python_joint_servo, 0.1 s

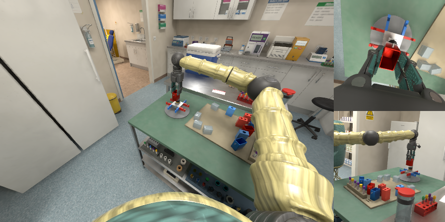R joints 99 40 88 81 96 96 89, 866 -242 204, -1 -1 -100, -74 -67 2, 39. Torso joints 640. Base. Head -12 40. Camera 134 -17 638, 75 -15 -64, -20 -98 0
arm.servo_j([1.729, 0.701, 1.535, 1.422, 1.684, 1.670, 1.557])
arm.gripper.move(0.039)
torso.move(0.640)
base.move(0.000, 0.000, 0.000)
head.move(-0.201, 0.694)

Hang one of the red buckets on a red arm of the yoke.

arm.servo_j([1.727, 0.631, 1.527, 1.320, 1.677, 1.659, 1.506])
arm.gripper.move(0.031)
head.move(-0.199, 0.694)
